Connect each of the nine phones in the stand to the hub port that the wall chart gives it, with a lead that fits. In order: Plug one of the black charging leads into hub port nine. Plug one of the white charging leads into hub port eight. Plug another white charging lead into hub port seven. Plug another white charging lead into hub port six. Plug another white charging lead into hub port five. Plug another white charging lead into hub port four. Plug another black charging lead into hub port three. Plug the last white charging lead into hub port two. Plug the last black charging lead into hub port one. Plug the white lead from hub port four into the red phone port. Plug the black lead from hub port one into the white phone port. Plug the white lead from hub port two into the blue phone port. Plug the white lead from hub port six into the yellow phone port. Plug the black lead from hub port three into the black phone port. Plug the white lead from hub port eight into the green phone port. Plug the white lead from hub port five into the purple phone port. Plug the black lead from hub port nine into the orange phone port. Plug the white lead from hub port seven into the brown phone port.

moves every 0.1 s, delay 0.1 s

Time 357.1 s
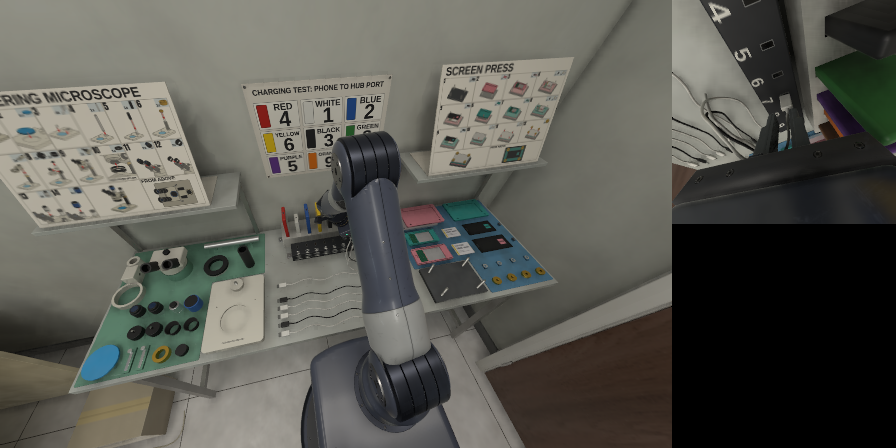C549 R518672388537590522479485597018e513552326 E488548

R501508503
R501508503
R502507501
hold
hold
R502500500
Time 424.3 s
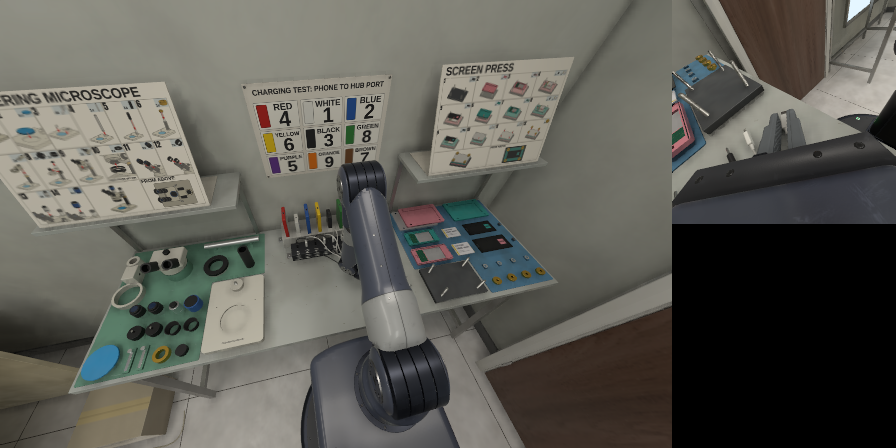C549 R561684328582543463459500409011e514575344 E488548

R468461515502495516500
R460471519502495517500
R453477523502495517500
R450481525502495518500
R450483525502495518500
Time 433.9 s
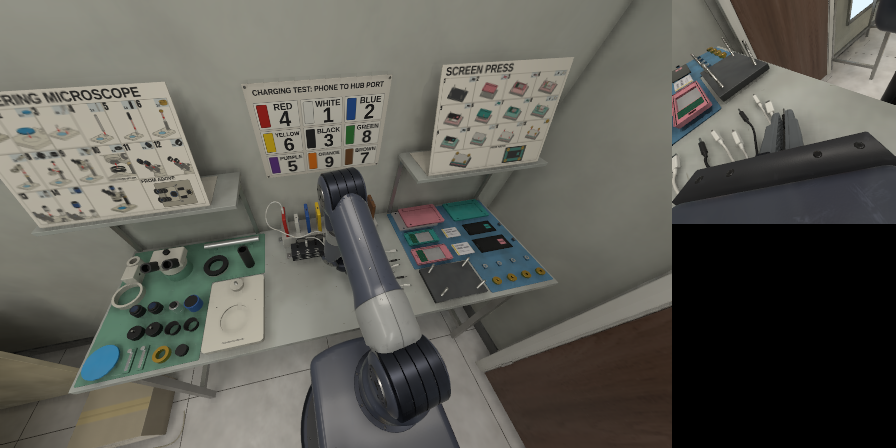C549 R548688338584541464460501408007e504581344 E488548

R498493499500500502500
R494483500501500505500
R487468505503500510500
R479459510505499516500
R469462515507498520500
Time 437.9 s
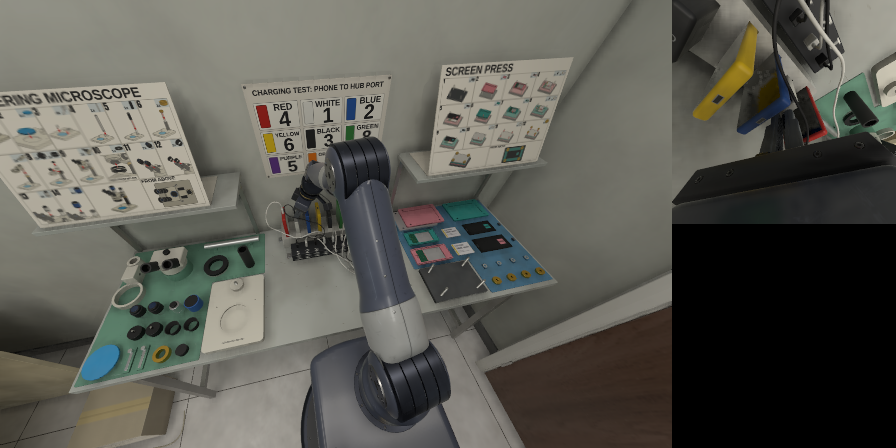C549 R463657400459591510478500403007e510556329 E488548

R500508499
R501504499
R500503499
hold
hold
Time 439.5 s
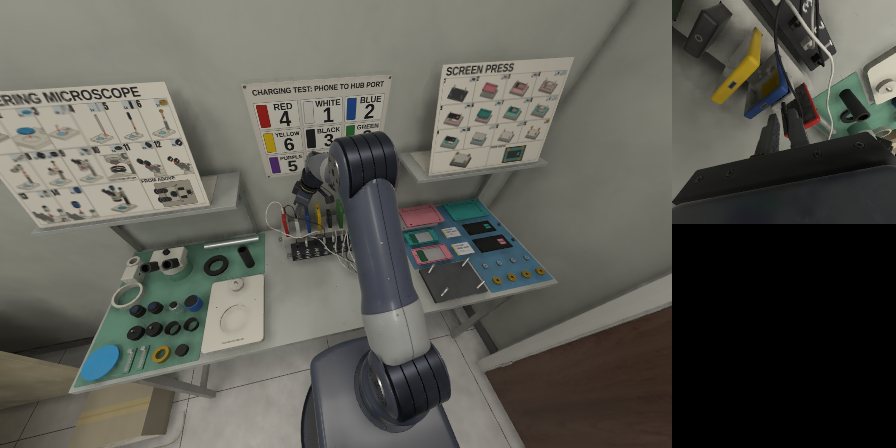C549 R466648399463593509478501403016e512551325 E488548

R515493468496501487500
R523496457494501483500
R530499451494502480500
R536503451494502479500
R539508455493502479500
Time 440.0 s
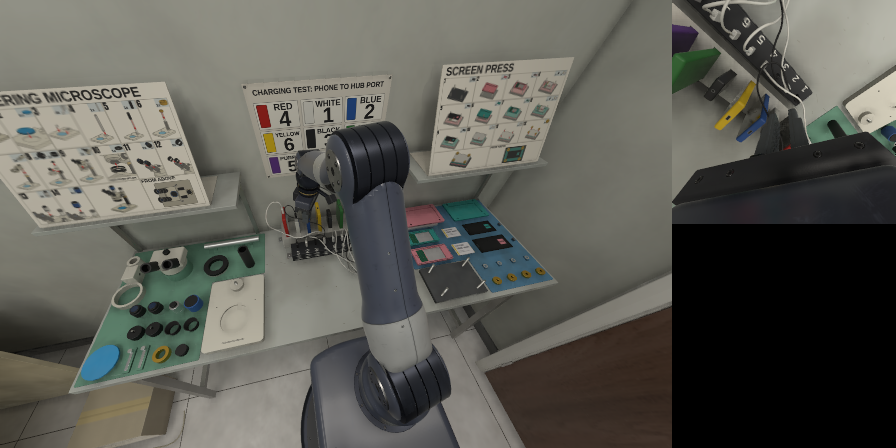C549 R477645381491600502475499403016e511543313 E488548

R541512460492502479500
R544517466493502479500
R547523475493502479500
R548526481493502479500
R549527482493502479500
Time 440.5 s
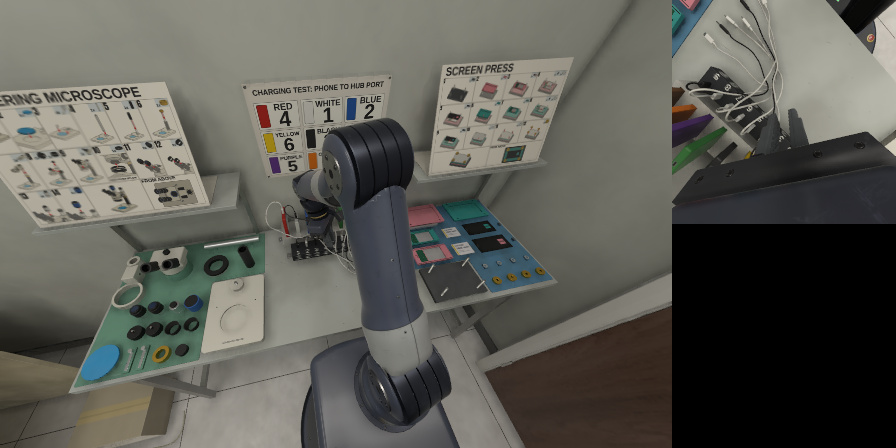C549 R500653361529595489470498404016e510541311 E488548

R550528482493502479500
R550528482493502478500
R549527482493502479500
R548528482493502479500
R546528483493502479500
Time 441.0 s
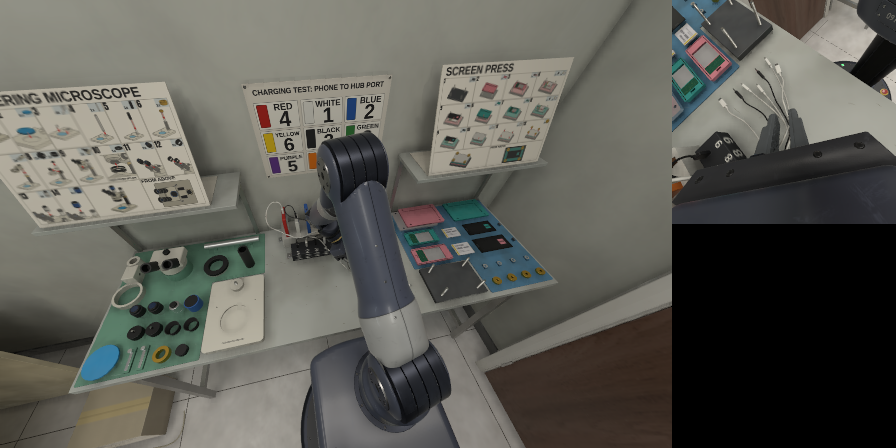C549 R527668352563574476466498406016e507553325 E488548

R543530484493501480500
R534528486494501482500
R522523490496501485500
R511514495498501491500
R505506497
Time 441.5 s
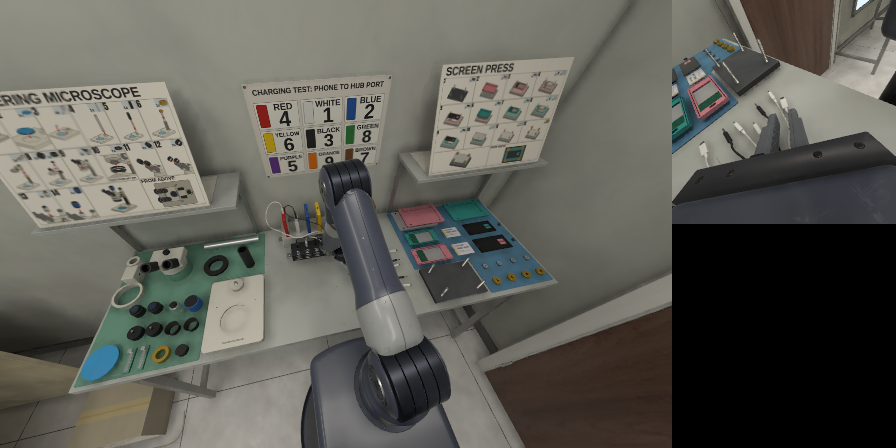C549 R546682344583544467463501407016e505576341 E488548

hold
R501500499500500500500
hold
R503500498499498500500
R508500495499493500500
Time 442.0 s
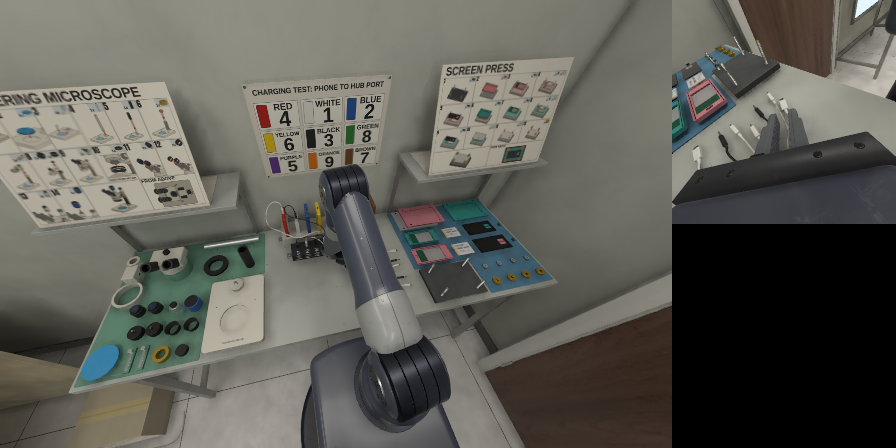C549 R548684344585541466463501407016e505578343 E488548

R512500493500490500500
R513500492500490500500
R514501493500492500500
R515503494
R513504496
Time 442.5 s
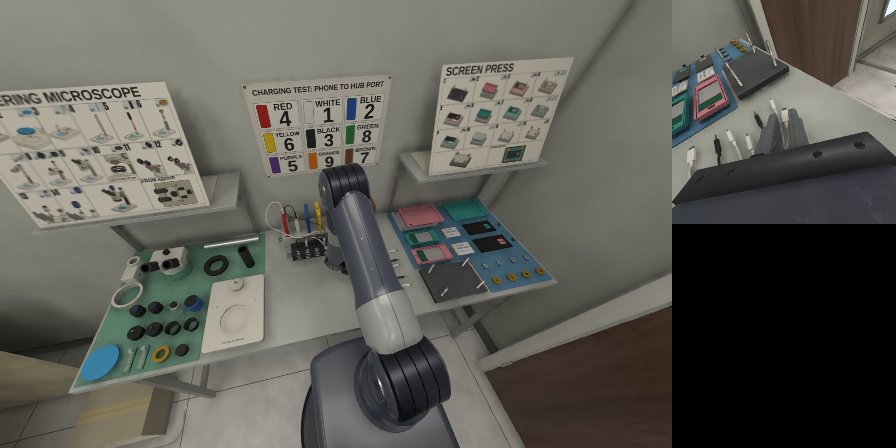C549 R554685341589541480477500403016e505577342 E488548

R508504498
R504503496
R501501492
R500501492
R501502496
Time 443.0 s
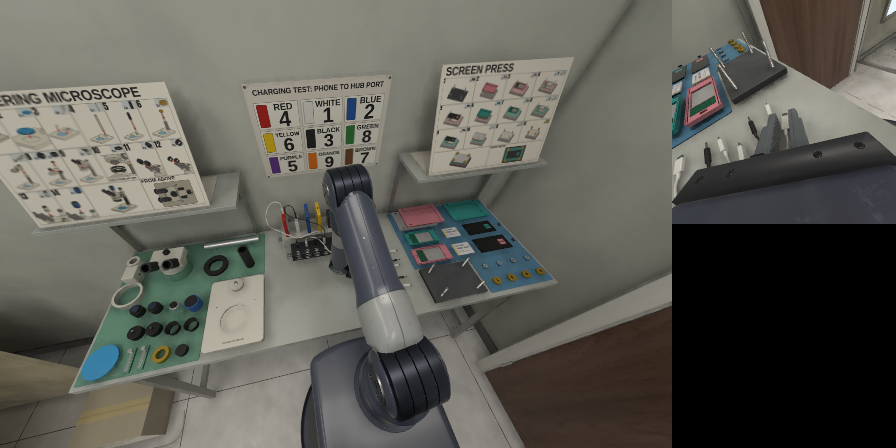C549 R557686338589541480477500403016e507579344 E488548

R501504498
R501504499
R501504499
R501502500500500500500
hold
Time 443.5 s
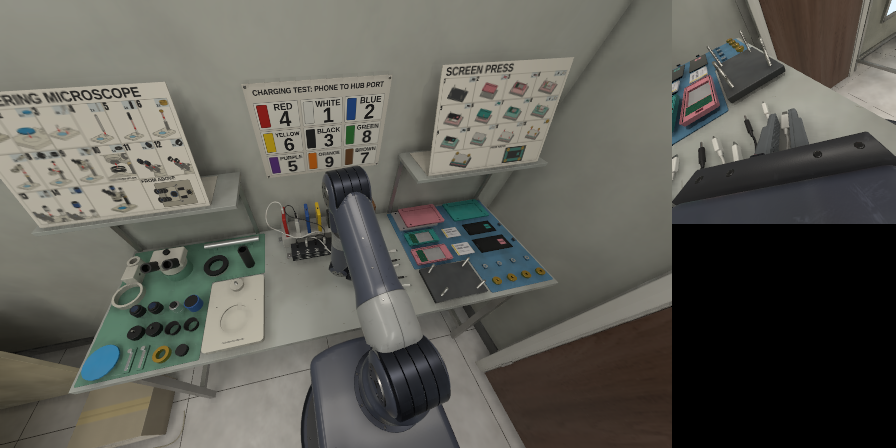C549 R557688338589541480477501403016e507580344 E488548

hold
R501501500500500501484
hold
hold
hold
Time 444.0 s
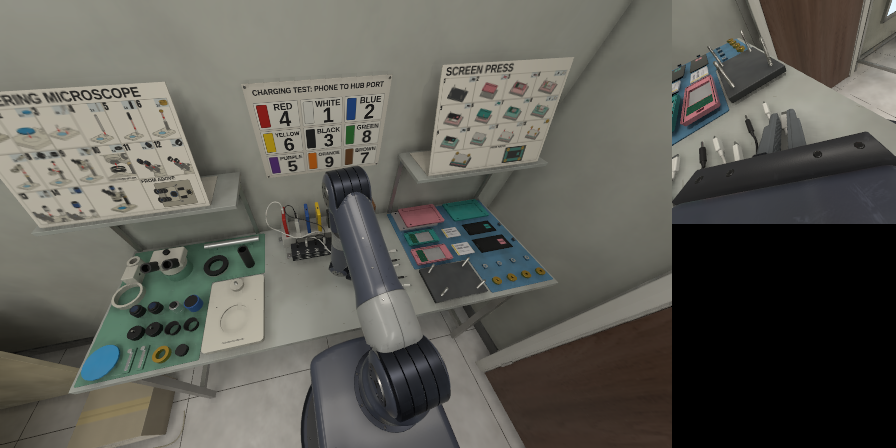C549 R557688338589540480478501403011e507580344 E488548

hold
hold
R498493499500500501500
R495484500500499503500
R488470502500498508500
R481461505500498514500
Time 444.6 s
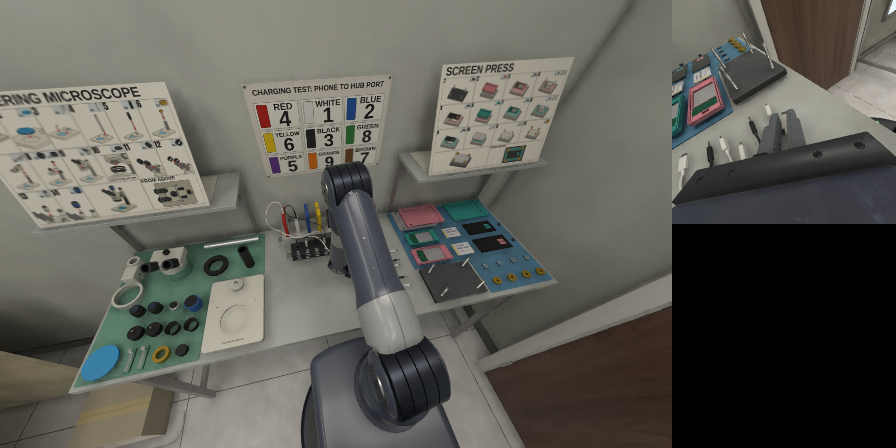C549 R555683338588544481479500402011e507576342 E488548

R472461511500497518500
R466468518500496519500
R462474523500496519500
R459478527500496519500
R457480528500496520500
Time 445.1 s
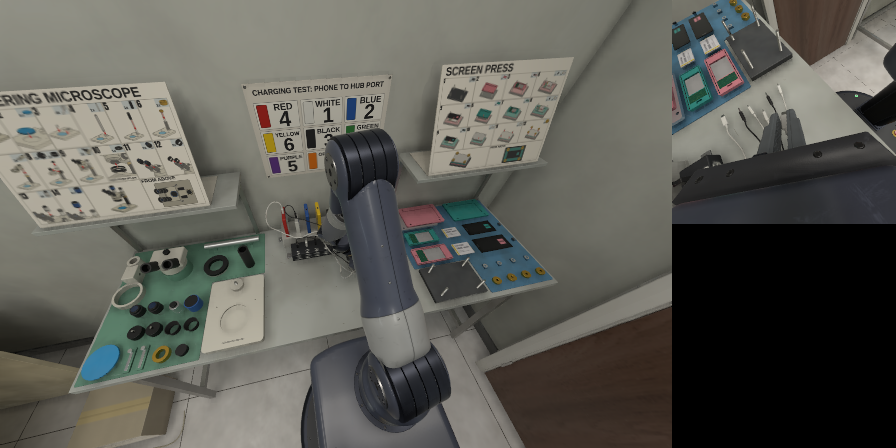C549 R537665347569571486487494401011e510549322 E488548

R457480528500496520500
R458480528500496520500
R457480529501496520500
R456481529501496520500
R456481528500496520500
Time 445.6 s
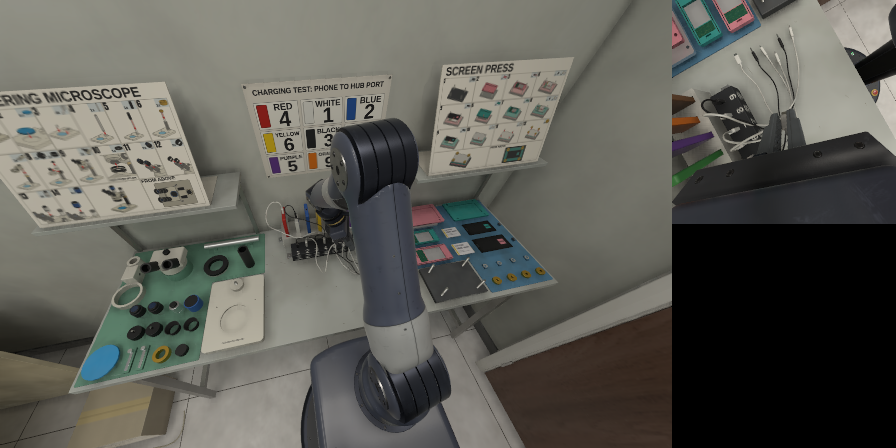C549 R513654363539592491498491400011e513542312 E488548

R457481528500496520500
R458481529500496521500
R460482530500496520500
R462484532500496520500
R468488537500496520500
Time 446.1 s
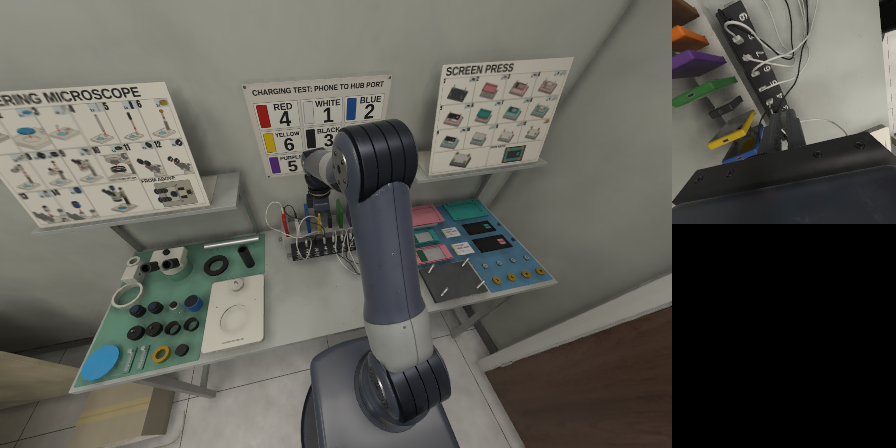C549 R489643379503600493510493401011e513542314 E488548

R475493541500497520500
R479499542500497521500
R481505536500496520500
R486510525500497516500
R491513515500499511500
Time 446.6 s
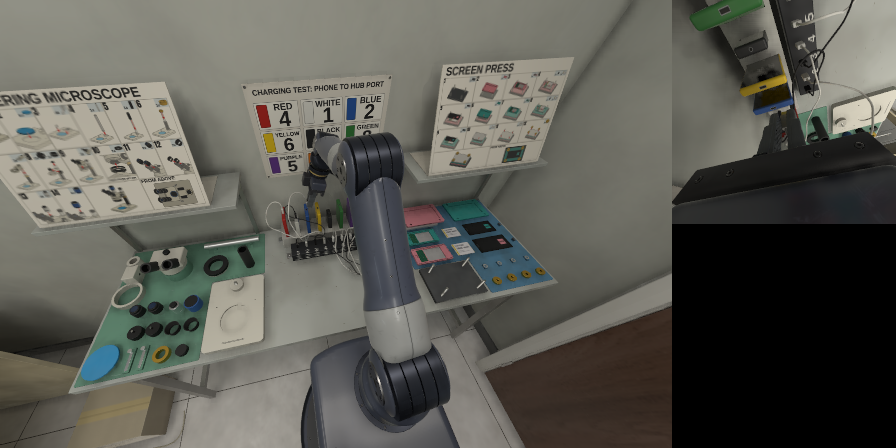C549 R476641400468594491520498402011e515553328 E488548

R496510507500500506500
R499504501500500502500
hold
hold
hold
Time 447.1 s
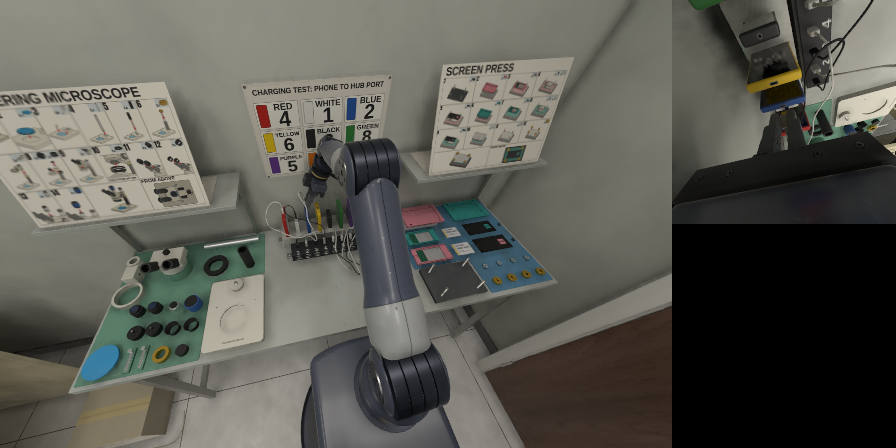C549 R473644403461591491521500402011e515558332 E488548

R502504499500500501500
R502508499
R502508499
R501506498
R501506498
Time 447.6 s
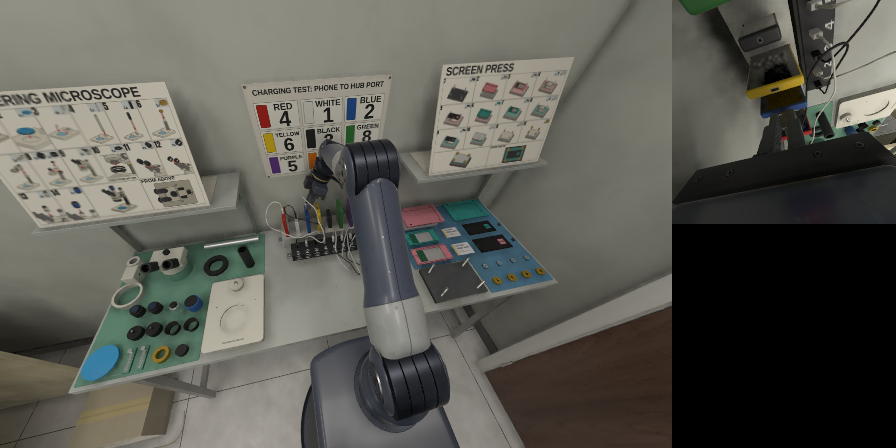C549 R474647403460591491521500402011e516559333 E488548

R501509498
R501512498
R501512499
R501506499
R500503499
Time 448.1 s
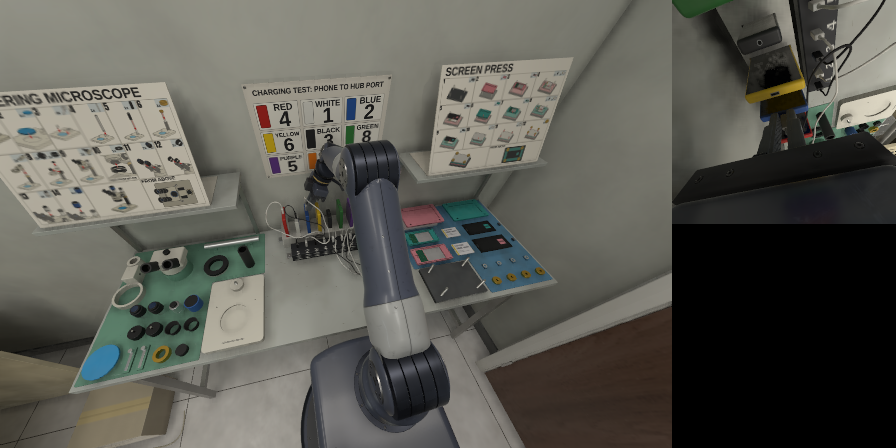C549 R474649403459591491521500402011e516560334 E488548

R500502498
hold
hold
R501502499500500499510
R501502499500500499505
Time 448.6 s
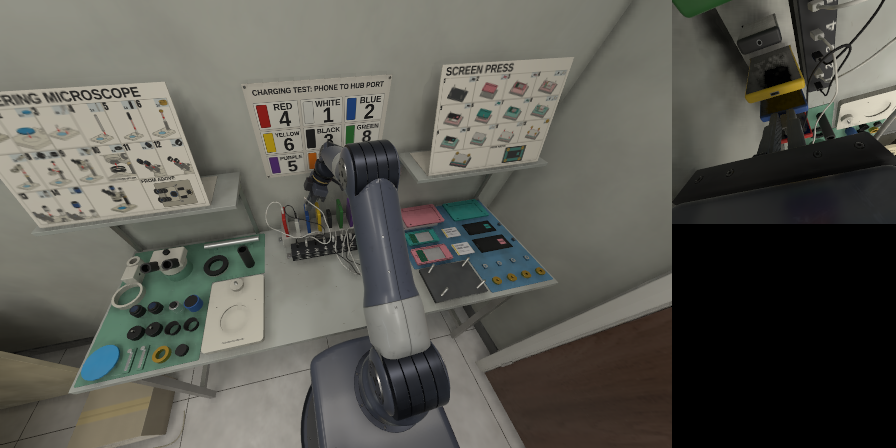C549 R474649403459591492521500402011e516559334 E488548

hold
R500499499
R504497500500500501500
R510492501
R515489502501500498500
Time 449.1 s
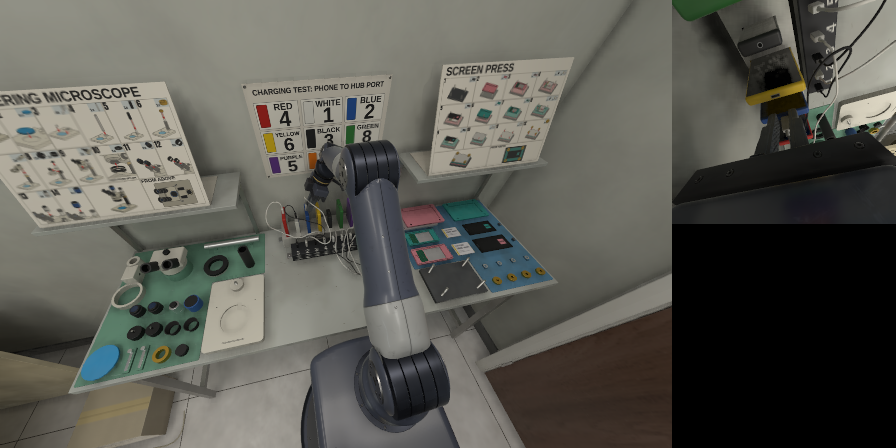C549 R475649403459591491521500402016e516560334 E488548

R516488502502500493500
R515489495502500490500
R512490483502500490500
R513493468502501487500
R518496454502502482500
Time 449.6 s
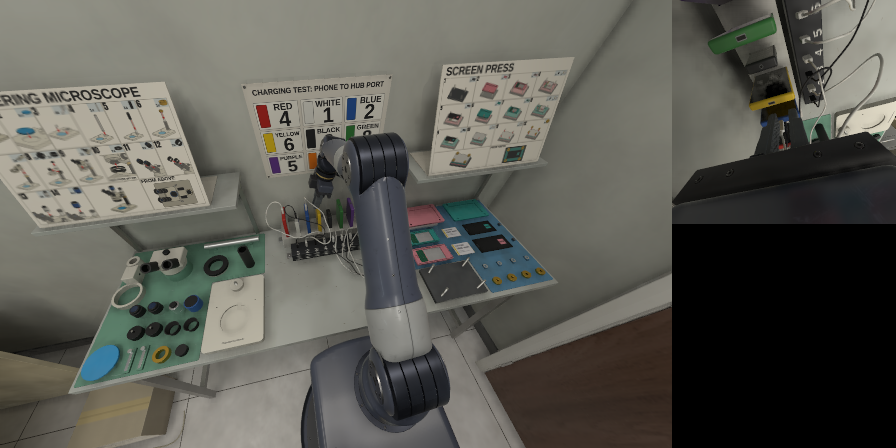C549 R482644398473596494521500402016e517554329 E488548

R523501447502502479500
R526506445503501478500
R529512448503501478500
R533515454503502478500
R538519462502502478500
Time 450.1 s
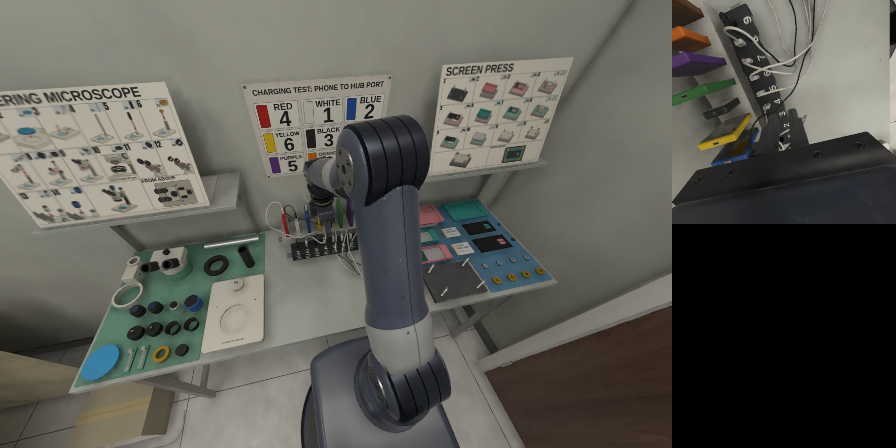C549 R496647371512599501517498401016e515539310 E488548

R544524470502502478500
R548526476503502478500
R549527476503501478500
R548527477502501478500
R549527477503502478500
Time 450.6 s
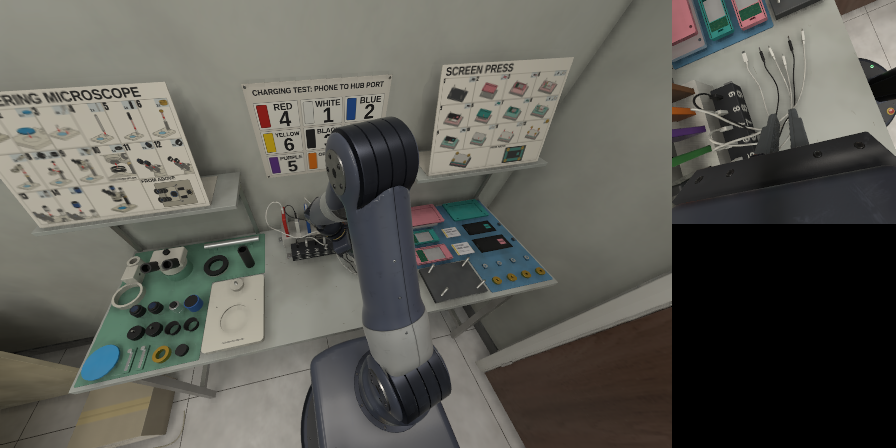C549 R520661356551586505513498401016e512540309 E488548

R549527477503502478500
R548527476503502478500
R546529478503502478500
R543529482503502478500
R535527487503502481500
